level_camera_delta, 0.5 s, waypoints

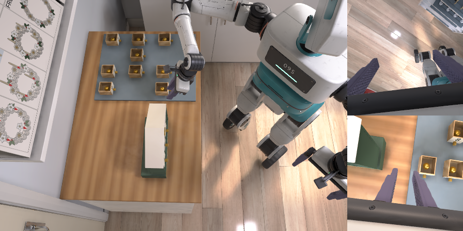R -55 1135 586, -38 92 1, 3 1 100, 36. L 414 943 169, 0 100 0, -65 0 76, 128. Base. Camera 2126, -3 92 39, 100 3 0

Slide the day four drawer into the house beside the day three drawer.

R451526686501500500500 L500500500500500500500
